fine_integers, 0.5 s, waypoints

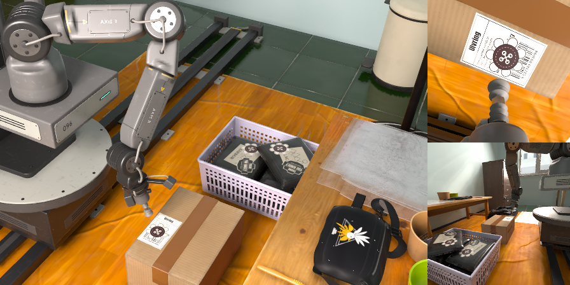R 402 -31 213, 23 11 -97, 57 -82 4, 40. Camera 961 -859 1253, -32 71 -62, 90 44 4
40214,-3064,21311,-29345,-9192,-4006,4000

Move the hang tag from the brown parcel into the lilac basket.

42720,-3047,15343,-29953,-9376,-91,4000
